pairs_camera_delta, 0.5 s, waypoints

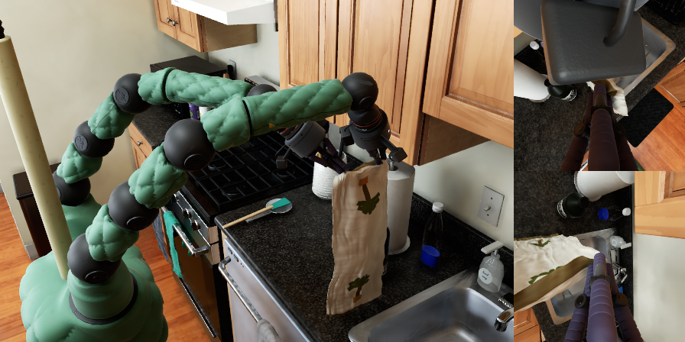R 292 -33 1116, 37 51 78, 41 -84 36, 6. L 200 -4 1085, 76 62 21, 8 23 -97, 3. Camera 1027, -5 -87 -49

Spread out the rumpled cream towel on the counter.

R: position x=+15 y=+17 z=-15 rotation rx=+0.1 ry=-0.2 rz=-0.2 grip=+1 | L: position x=+12 y=+16 z=-18 rotation rx=-0.1 ry=-0.1 rz=+0.3 grip=-3
